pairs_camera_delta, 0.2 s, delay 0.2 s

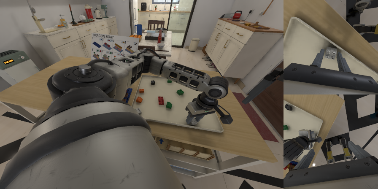R 307 49 207, 0 71 70, 47 62 -63, 110. L 253 126 467, 0 71 70, -98 15 -14, 42. Base. Head 62 44. Camera 443, 0 -71 -70

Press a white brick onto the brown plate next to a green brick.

R: position x=+0 y=+0 z=+0 | L: position x=+0 y=+2 z=+2 rotation rx=-0.2 ry=+0.0 rz=+0.0 | base forward=+0 left=+0 turn_left=+0.0 | head pan=-0.2 tilt=+0.0
